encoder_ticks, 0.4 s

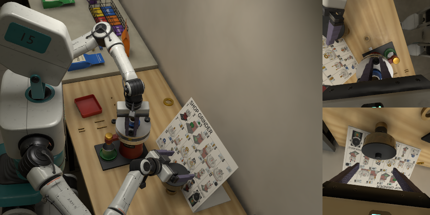R joints 60 55 -70 115 -147 46 -130, 603 -155 174, 78 34 -53, -40 92 1, 128. L joints 115 15 -106 97 -67 78 -19, 417 18 208, 0 0 -100, -100 9 0, 23. Torso joints 311. Base. Camera 171 -1042 1434, 23 68 -70, 97 -21 12
2732,2670,1249,3353,372,2576,564,128,3356,2214,837,3150,1287,2939,1832,23,311,0,0,2048

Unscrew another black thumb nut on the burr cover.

2731,2669,1249,3352,372,2575,564,128,3418,2189,762,3145,1353,2881,2414,0,312,0,0,2048
